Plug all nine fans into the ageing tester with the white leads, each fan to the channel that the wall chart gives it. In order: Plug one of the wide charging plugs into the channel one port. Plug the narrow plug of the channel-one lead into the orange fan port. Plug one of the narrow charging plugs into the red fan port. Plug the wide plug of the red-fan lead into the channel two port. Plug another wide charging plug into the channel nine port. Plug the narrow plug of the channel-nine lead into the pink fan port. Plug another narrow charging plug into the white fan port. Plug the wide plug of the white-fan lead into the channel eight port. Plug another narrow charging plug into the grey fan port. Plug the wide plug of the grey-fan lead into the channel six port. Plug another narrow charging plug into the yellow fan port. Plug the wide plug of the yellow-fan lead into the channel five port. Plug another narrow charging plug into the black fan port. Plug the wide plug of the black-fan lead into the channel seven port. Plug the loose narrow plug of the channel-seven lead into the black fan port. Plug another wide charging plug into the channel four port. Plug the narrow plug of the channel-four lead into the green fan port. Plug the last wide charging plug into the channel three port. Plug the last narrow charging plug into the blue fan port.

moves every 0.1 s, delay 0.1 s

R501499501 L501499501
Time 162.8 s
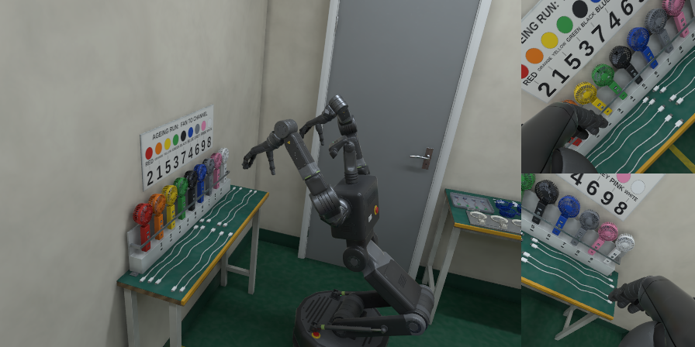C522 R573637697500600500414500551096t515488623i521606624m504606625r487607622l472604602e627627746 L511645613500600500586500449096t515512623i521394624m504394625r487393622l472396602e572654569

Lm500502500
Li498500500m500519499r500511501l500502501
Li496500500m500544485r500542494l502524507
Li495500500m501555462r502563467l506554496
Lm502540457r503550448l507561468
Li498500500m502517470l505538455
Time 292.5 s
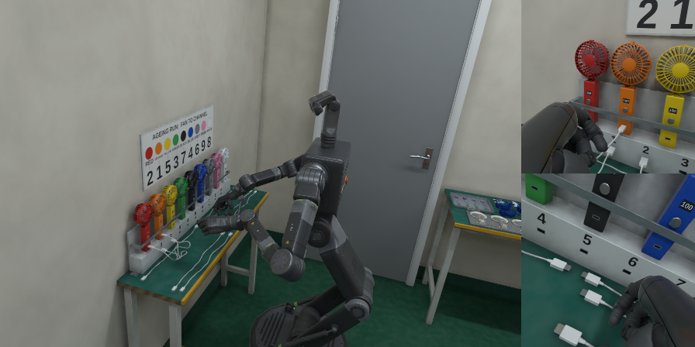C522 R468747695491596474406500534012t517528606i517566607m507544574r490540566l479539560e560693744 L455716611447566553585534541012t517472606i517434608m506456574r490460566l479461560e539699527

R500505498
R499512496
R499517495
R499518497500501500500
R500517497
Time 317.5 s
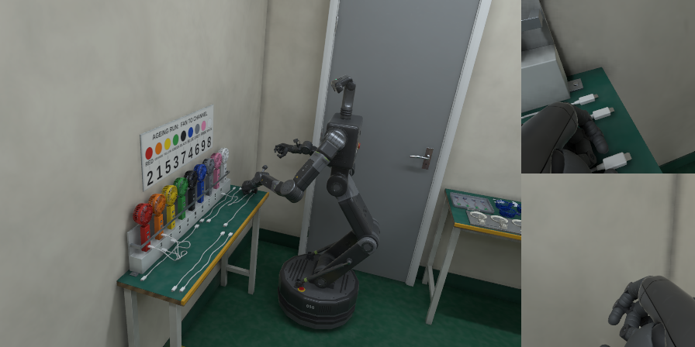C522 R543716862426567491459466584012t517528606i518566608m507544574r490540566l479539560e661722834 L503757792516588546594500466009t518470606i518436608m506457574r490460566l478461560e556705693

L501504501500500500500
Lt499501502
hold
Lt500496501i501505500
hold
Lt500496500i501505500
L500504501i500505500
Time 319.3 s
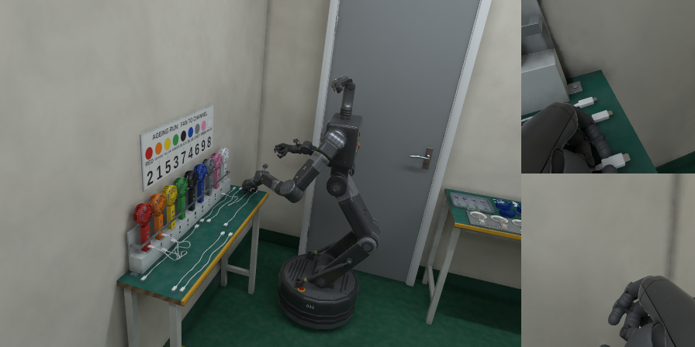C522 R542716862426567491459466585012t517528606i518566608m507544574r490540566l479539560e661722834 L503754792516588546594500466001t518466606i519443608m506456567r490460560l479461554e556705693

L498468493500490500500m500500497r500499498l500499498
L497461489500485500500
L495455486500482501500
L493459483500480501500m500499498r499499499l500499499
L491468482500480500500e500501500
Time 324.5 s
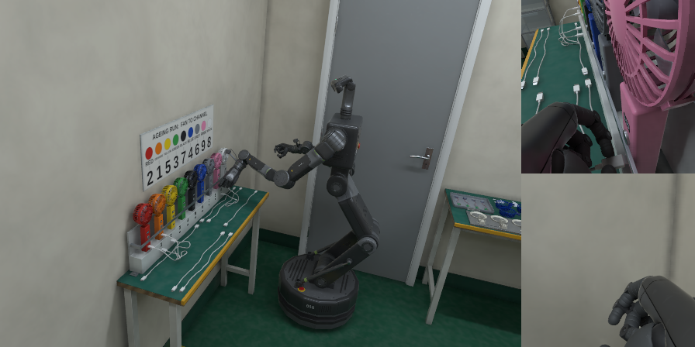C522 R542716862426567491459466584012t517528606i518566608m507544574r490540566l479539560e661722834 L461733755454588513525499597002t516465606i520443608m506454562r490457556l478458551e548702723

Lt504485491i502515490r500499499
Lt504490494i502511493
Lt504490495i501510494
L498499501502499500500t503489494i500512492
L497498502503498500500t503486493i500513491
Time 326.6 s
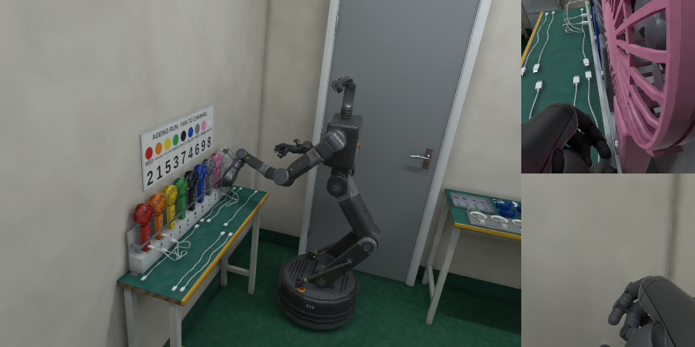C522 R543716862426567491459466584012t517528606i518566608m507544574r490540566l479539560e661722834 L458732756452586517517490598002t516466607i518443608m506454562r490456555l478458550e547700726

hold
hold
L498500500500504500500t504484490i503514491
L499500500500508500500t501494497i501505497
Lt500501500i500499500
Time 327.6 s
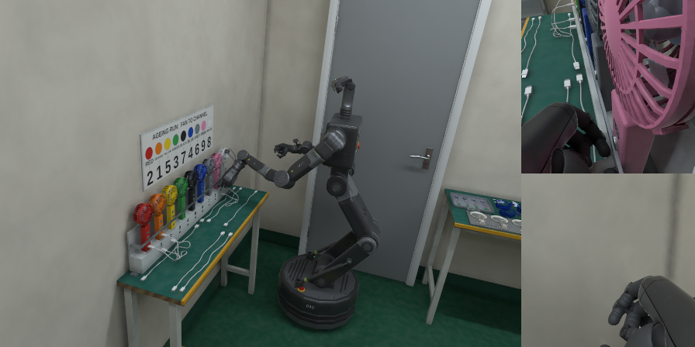C522 R542716862426567491459466585012t517528606i518566608m507544574r490540566l479539560e661722834 L458733757450584520526493596008t517470607i518439608m506454563r490457556l478458551e548702722

L508504500496503508500m500502507r500501504l501503504
L506503500497502506500t500499500m500501507r500503504l501501505
Lr500502504l500500503
Ll500500503
Lm500499502
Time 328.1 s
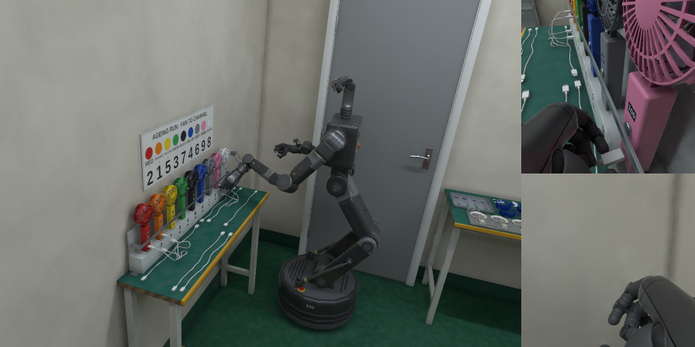C522 R542716862426567491459466584012t517528606i518566608m507544574r490540566l479539560e661722834 L460735756443580518530500595008t517470607i518437608m506457573r490460563l479460557e552706719

Lr500500502l500500502
Lm500500501
Li500501500r500499502
L500499499500497501500t501495500i501505500
L500500499501492502500
L501500500501491502500t500496500i501506500
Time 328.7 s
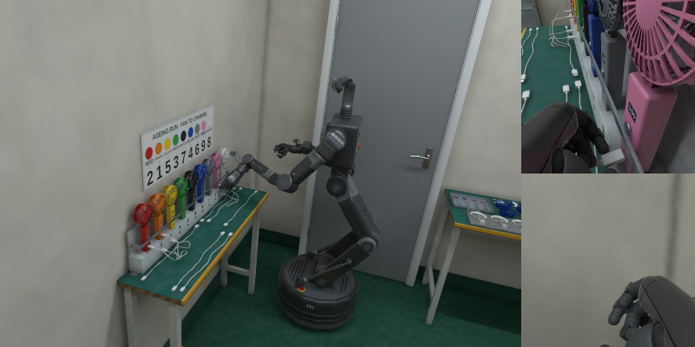C522 R542716862426567491459466584012t517528606i518566608m507544574r490540566l479539560e661722834 L460735756443580517528500596006t517468607i518438608m506457574r490460566l478461560e552706719

Lt500502500
L500499499t500495496i501508495m500500499r500500498l501500499
Lt502487492i503514491m500500497r500500497l501500497
L500499499500503499500t502480488i504518487
L499499498499508498500i504518488m500500497r500500497l500500497
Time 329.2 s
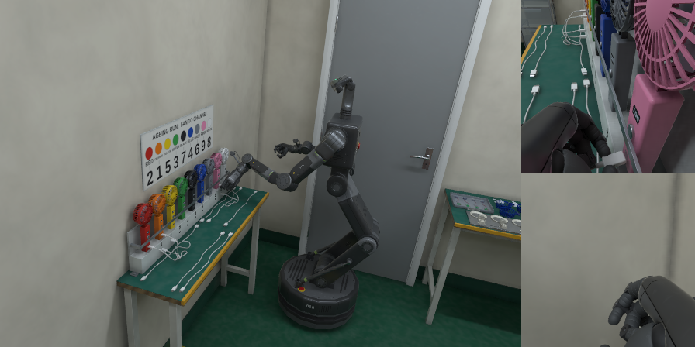C522 R542716862426567491459466585012t517528606i518566608m507544574r490540566l479539560e661722834 L460735756440579513521500598001t518466606i518443608m507457573r490460565l479460558e552706722

L498498498501508498500t502481489m500500497r500500497
L497498500504503498500m500500497l500500498
L495499501506498498500m500500497r500500497l501499498
L494499503507495498500
L494498503505496499500m500500497r499500497l500499498
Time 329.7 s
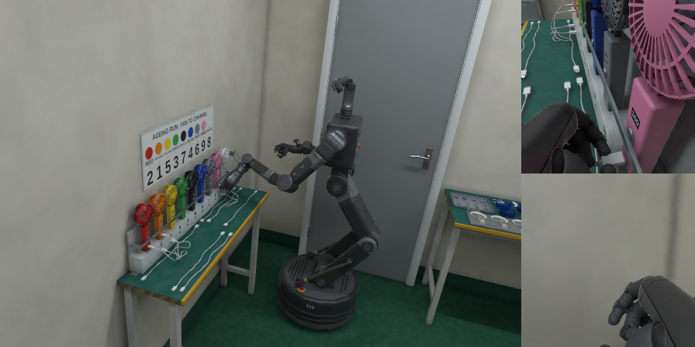C522 R543716862426567491459466584012t517528606i518566608m507544574r490540566l479539560e661722834 L460735755444580520527495596000t516464605i518443608m507457568r491460561l479460555e552706720

hold
L495498502501500500500m500500497r500499498l500500498
hold
Lm500499498r500499499l500499499
hold
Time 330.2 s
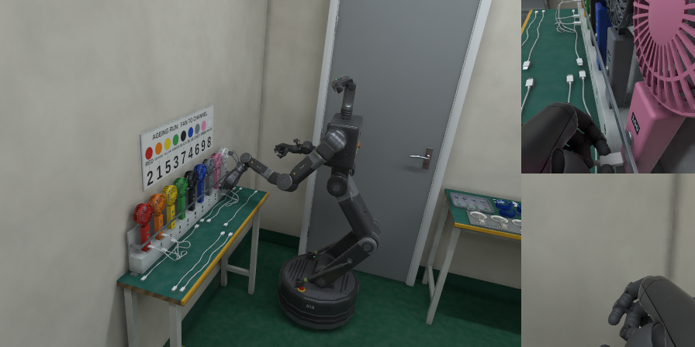C522 R543716862426567491459466584012t517528606i518566608m507544574r490540566l479539560e661722834 L460735756444580521523490597000t515464605i518443608m507456564r490459557l479459552e552705721

L494498503500498500500m500499499r499499499l500499499
L492498504501497500500e492493506
L491498504501496499500
L491497504r500499499
L493498503500498500500
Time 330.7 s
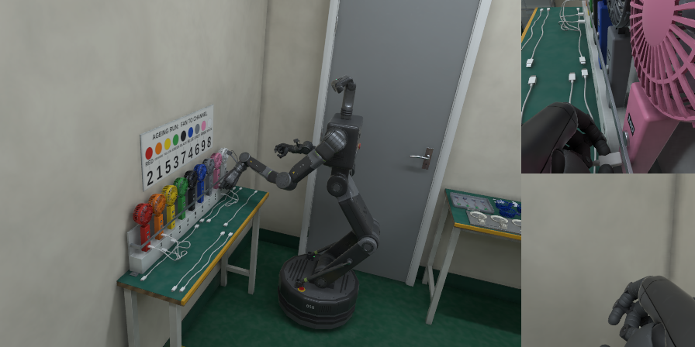C522 R543716862426567491459466584012t517528606i518566608m507544574r490540566l479539560e661722834 L459735756444581520519489598000t515464605i518443608m507455563r490458556l478458551e550704722

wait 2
L494498502
hold
L496498502499502500500
L499498501499504501500
L501499500498505501500
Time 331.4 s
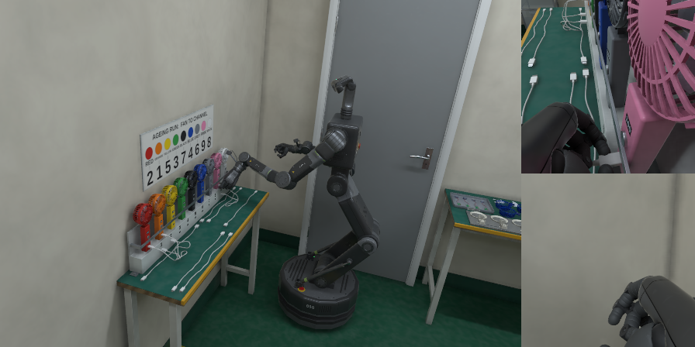C522 R543716862426567491459466584012t517528606i518566608m507544574r490540566l479539560e661722834 L458735756444581519519490598000t514464605i518443608m507455563r490457556l478458551e550704723

L503499499498505501500
L502499500
L500499501
hold
hold
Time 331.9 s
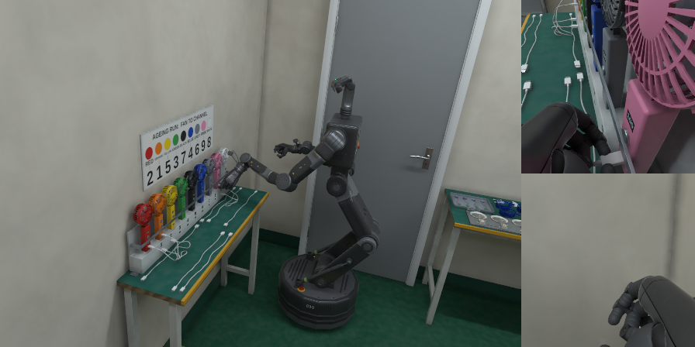C522 R542716862426567491459466585012t517528606i518566608m507544574r490540566l479539560e661722834 L459735756445581520525493597000t517464605i519443608m507455563r490457556l478458551e551705720

hold
Lt503486492i503515491
Lt501495498i501506498
Lt500501500i500499500
Lt500501500
Lt500502500i500499499
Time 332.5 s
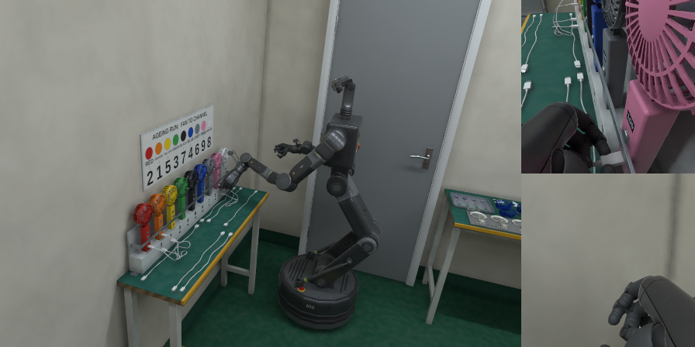C522 R542716862426567491459466584012t517528606i518566608m507544574r490540566l479539560e661722834 L459734756445581521525492597002t516465606i518441608m507455563r490457556l478458551e551705720

Lt500503500i500499499
Lt500506501i499494499m500500502r500501502l500501501
Lt501508501i499490499m500501506r500503503
Lt501506501i499491500r500501506l501502505
L500499499t501503500i500497501m500500506r500501504l500501504
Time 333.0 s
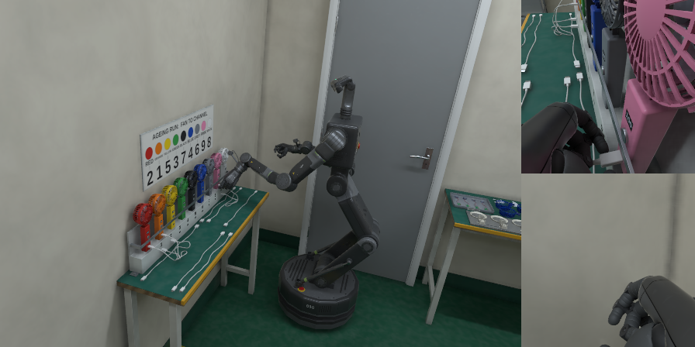C522 R542716862426567491459466585012t517528606i518566608m507544574r490540566l479539560e661722834 L459735757445581521525492597011t516471606i518435607m507456565r490459557l478459551e551705721

L501498499499501500500m500500506l501501506
L506496497498502501500r500499504
L514494495497503501500r500499504l501501503
L522491492496505502500
L526488490495507502500r500500502l500500501
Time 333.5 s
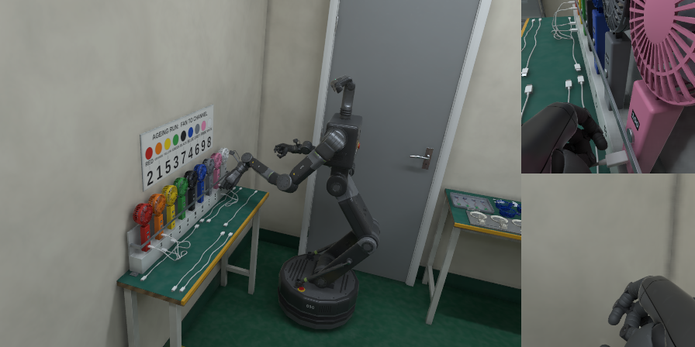C522 R542716862426567491459466585012t517528606i518566608m507544574r490540566l479539560e661722834 L462733755444581520528496596015t517475606i518432608m507456574r490459565l479461559e554707716

L528488490496511501500m500500501r500501501
L527488490497515499500e513505462
L528489491498519497500
L527489492498520497500
L526491498499520497500
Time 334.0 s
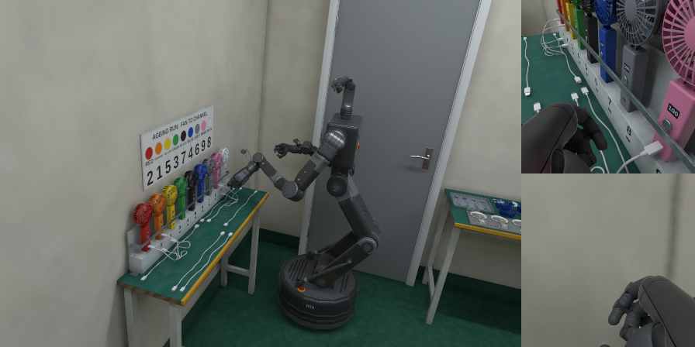C522 R542716862426567491459466584012t517528606i518566608m507544574r490540566l479539560e661722834 L475728751449582527547501588015t517474606i518432608m507456574r490460566l479461559e560710702

L523494504498521497500
L518497509497520497500
L514499512496520497500
L512501516495520497500e496492487
L511502518495520497500
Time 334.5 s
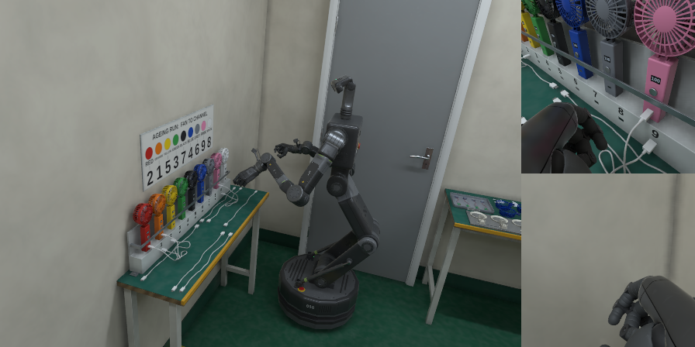C522 R543716862426567491459466584012t517528606i518566608m507544574r490540566l479539560e661722834 L487725754465586538575501566015t517474606i518432608m507456574r490460566l479461559e564709689

L510502521495520497500
L510503522496520497500
L510503523496520497500
L510504522495520497500
L510504522495520497500
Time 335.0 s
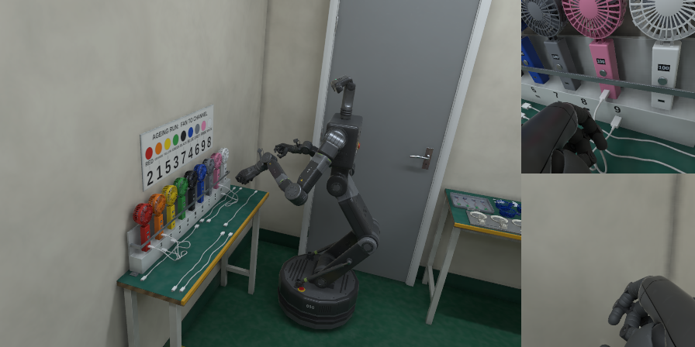C522 R542716862426567491459466584012t517528606i518566608m507544574r490540566l479539560e661722834 L493727764483590540593502536015t517474606i518432608m507456574r490460566l479461559e561706686

L510504523496520498500
L510503523496520498500
L510503523496520497500e487492505
L510503523495519497500e486491507
L510503522495519497500
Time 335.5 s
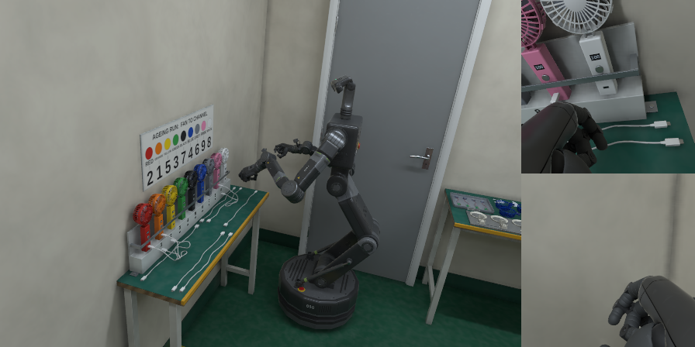C522 R542716862426567491459466584012t517528606i518566608m507544574r490540566l479539560e661722834 L499729775500594535600499502015t517474606i518432608m507456574r490460566l479461559e556703688

L510503522496519498500
L510503521496518498500
L507502516497514498500
L504501510498509498500
L502500505
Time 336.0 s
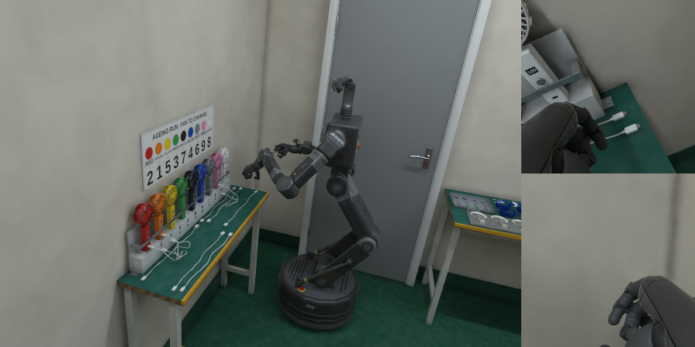C522 R542716862426567491459466584012t517528606i518566608m507544574r490540566l479539560e661722834 L504731785514596525596494471015t517474606i518432608m507456574r490460566l479461559e550700694

L501500502500501500500
hold
hold
L496504501t499503500i499497500
L490509503t499508500i499492499
